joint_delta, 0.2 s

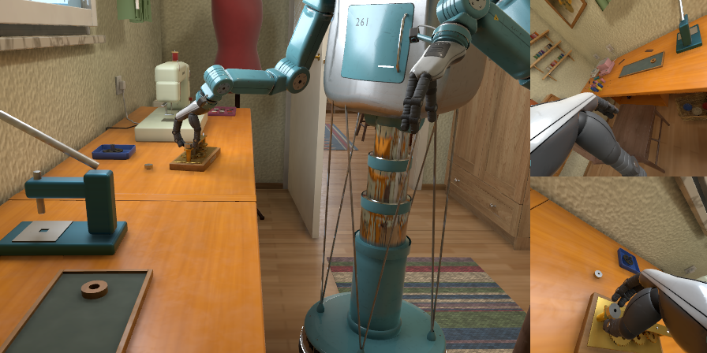R joints 3 21 3 94 -14 -82 70, 394 -460 82, -1 0 -100, 33 -94 0, 33, tips 15 23 125, 24 71 125, 6 71 125. L joints 7 39 -4 132 24 -94 36, 406 319 269, 0 0 -100, -98 -19 0, 96, tips 15 12 123, 21 -106 124, 4 -106 125. Torso joints 422. Base. Camera 1171 758 413, -64 -71 -29, -75 66 2

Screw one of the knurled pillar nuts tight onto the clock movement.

R414614485545673676327501t500500500i500500500m500500500 L501500500501500498500500 B500500500
